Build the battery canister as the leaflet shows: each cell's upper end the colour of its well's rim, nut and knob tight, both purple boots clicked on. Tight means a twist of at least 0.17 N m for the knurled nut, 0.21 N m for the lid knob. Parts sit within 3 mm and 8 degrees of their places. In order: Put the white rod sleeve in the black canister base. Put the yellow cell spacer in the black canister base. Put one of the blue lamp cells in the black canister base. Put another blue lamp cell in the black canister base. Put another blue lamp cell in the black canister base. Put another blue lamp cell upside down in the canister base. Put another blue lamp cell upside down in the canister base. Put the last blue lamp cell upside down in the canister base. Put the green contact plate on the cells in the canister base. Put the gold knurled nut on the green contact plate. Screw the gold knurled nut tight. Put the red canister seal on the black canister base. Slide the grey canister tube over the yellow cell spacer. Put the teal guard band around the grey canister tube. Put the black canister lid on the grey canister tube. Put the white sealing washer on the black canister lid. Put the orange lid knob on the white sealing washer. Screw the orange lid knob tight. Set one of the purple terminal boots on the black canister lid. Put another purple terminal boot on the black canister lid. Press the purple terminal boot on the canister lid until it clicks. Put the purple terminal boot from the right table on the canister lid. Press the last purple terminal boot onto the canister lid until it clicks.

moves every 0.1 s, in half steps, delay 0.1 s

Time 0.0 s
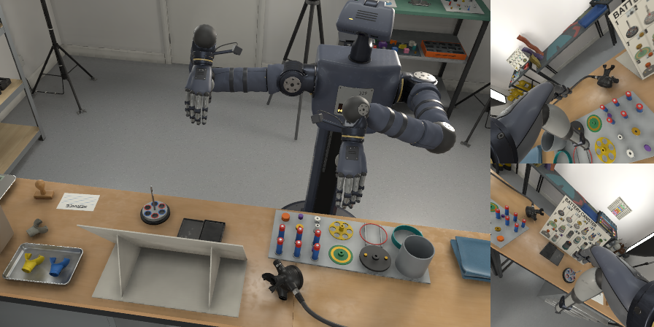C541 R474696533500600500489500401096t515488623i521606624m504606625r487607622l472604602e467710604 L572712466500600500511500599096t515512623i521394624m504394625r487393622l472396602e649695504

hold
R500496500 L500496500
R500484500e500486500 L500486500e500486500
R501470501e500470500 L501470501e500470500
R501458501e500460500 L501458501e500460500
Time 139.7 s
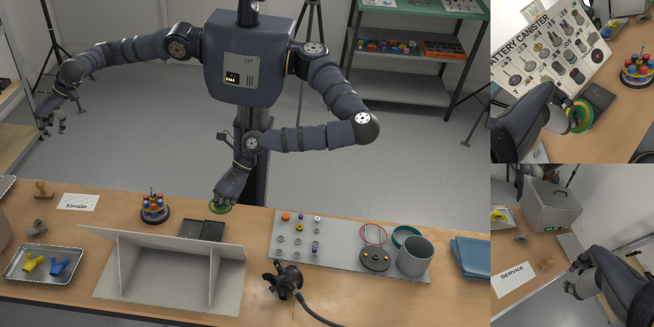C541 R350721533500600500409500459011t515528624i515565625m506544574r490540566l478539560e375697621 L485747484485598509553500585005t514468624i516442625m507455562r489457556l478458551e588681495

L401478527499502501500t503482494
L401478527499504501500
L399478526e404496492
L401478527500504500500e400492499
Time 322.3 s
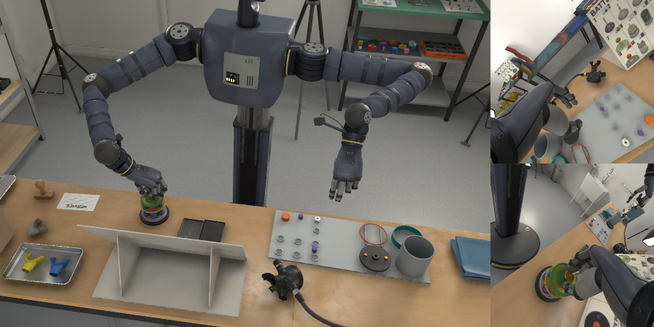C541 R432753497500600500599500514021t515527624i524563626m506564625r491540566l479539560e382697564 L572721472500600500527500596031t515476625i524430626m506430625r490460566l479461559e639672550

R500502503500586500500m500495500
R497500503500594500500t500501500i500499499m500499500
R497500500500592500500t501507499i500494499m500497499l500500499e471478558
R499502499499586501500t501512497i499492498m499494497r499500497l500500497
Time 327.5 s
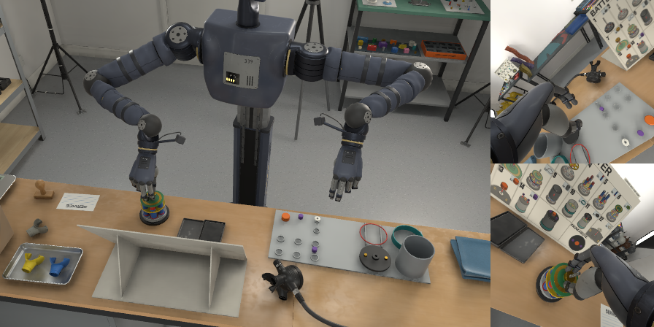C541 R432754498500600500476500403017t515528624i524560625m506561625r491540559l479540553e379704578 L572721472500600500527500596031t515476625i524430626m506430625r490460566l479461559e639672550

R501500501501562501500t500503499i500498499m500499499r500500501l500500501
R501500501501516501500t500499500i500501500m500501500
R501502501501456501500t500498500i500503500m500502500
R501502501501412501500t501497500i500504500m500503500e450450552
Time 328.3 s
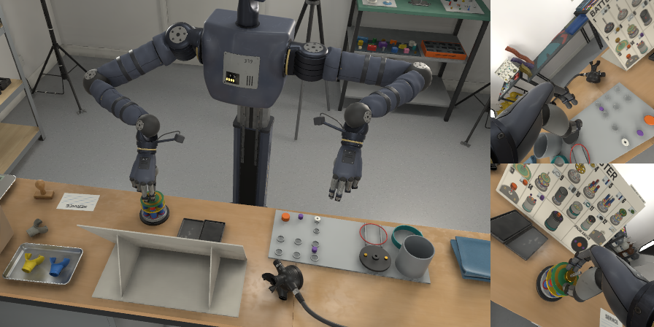C541 R432754498499600501503501400028t514524624i524567625m506568625r491540560l479540554e376701581 L572721473500600500527500596031t515476625i524430626m506430625r490460566l479461559e639672550

R499500499500422497500r499500504
R499500499499424499500l500500502
R497498500499426499500
R500498500499424499500r500500502
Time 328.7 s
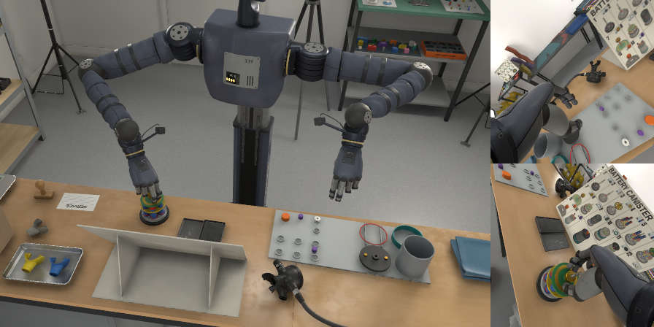C541 R432754498499600501560501420030t515524624i524569625m507570626r490540564l478540557e374693582 L572721472500600500527500596031t515476625i524430626m506430625r490460566l479461559e639672550

R501498499500418500500l500499501
R501500499501414499500t500502500i500497500m500496500l501499501
R501500499501406499500t500504500i500495500m500494500
R500500500500402500500i500495500e538508423
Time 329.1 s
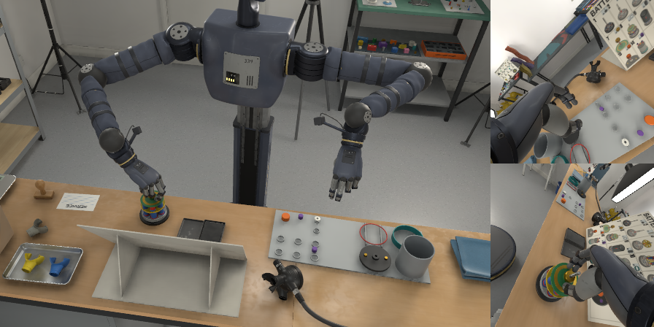C541 R432754498500600500595500469029t515525624i524569625m507569626r490540566l478540559e377695573 L572721472500600500527500596031t515476625i524430626m506430625r490460566l479461559e639672550

R500498500500438500500t500504500i500495500m500494499
R500498500500488500500t500498500i500495500m500494500
R500500503500540500500i500495500m500494500
R499500501501582501500t499501500i500499500m500499500
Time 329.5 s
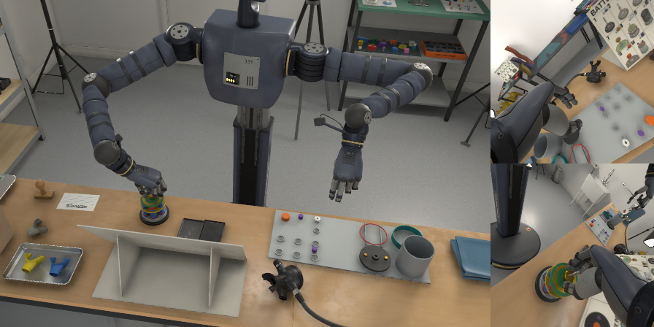C541 R432754497500600500599500513020t516527624i524563626m507562625r490540566l479539559e381696564 L572721472500600500527500596031t515476625i524430626m506430625r490460566l479461559e639672550

R497500503499594501500t500507499i499498499m500498498r500500499
R497500500499592501500t501513497i499496498m499495497r500500497l500500498e470478562
R499502499500588500500t502515496i499493497m499492496
R500500500499582499500r500500497l501500497e488500540
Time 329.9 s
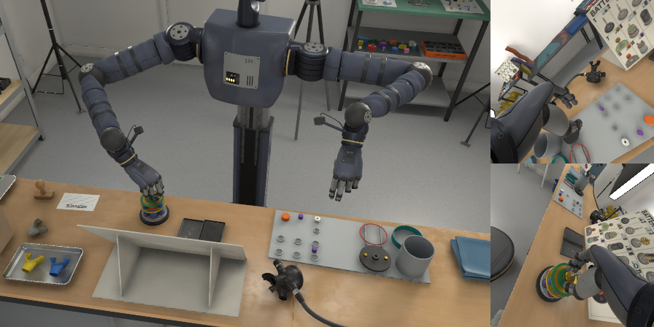C541 R432754498499600501587501450018t514528624i524562625m507562626r490540565l479539559e375694577 L572721473500600500527500596031t515476625i524430626m506430625r490460566l479461559e639672550

R501500501497578500500i499492498m500492497r500500497e497520532
R501500501499578501500r500500497l501501498
R500500500500578500500i499493498r500500497l500500498
R500500500500580500500
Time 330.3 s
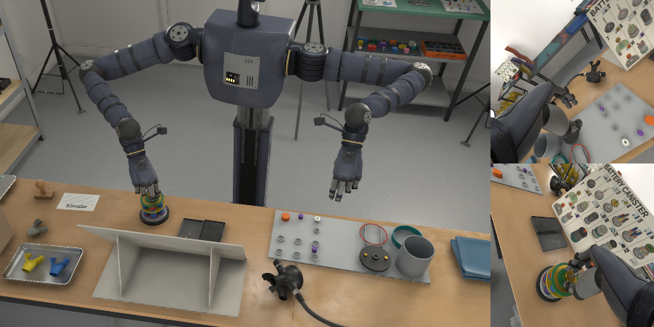C541 R432754498500600500542501409017t514529624i524561625m506561625r490540562l479540556e374696583 L572721472500600500527500596031t515476625i524430626m506430625r490460566l479461559e639672550

R501500501499590501500r500500497l500500498
R501500501499600501500
R501500501500604500500
R503500500501596501500t502509498i499495499m499494498l500500499
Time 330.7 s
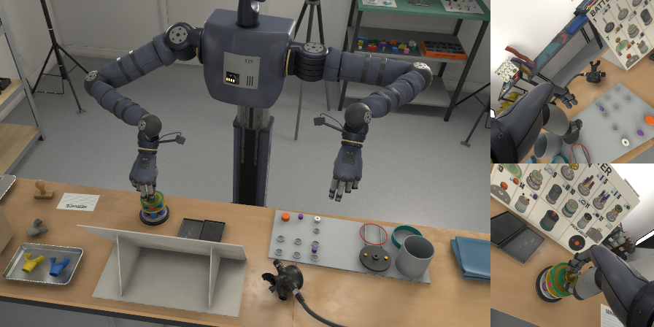C541 R432754498500600500476500403017t514529624i524560625m507561625r490540559l479540553e379705578 L572721472500600500527500596031t515476625i524430626m506430625r490460566l479461559e639672550

R503500500501562501500t500503500i500499500m500498500l500500501
R503500500501526501500t500499500i500501500m500501500r500500501l500500501
R501500501t500498500i500503500m501502500
Rt501497499i500504499m500503499
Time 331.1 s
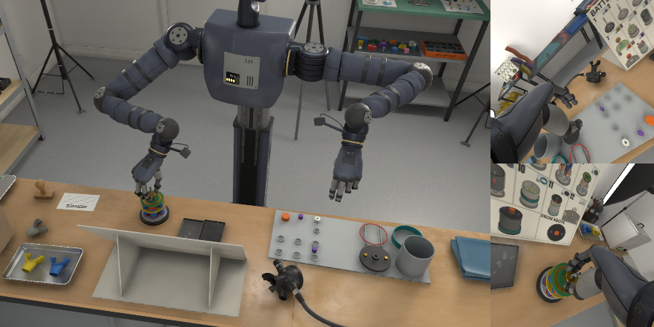C541 R432754497501600499433500426019t514528624i525561625m506563626r490540558l478540553e387713570 L572721472500600500527500596031t515476625i524430626m506430625r490460566l479461559e639672550

Rt501496500i500505500m500505500
Rt501497500i500506500m500506499r500500502l501499502
Rt500499501m500504500l501498503
Ri499502500r500501504
